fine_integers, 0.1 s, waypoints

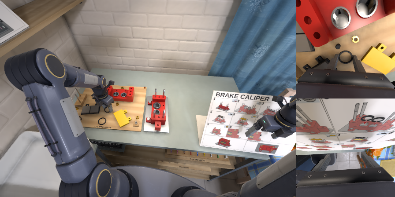R 382 -419 963, 0 0 -100, 12 -99 0, 100. L 455 354 843, 0 0 -100, -37 -93 0, 46. Base. Head 12 50. Camera 48 16 1502, 62 13 -77, 20 -98 0
38235,-41860,96275,31315,1885,40,9995,45497,35382,84268,30832,-5974,-40,4566,0,0,0,2032,8781

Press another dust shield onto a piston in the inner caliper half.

38213,-41918,96292,31315,1885,38,9995,45502,35365,84201,30885,-5994,146,3593,65,48,6,2073,8765
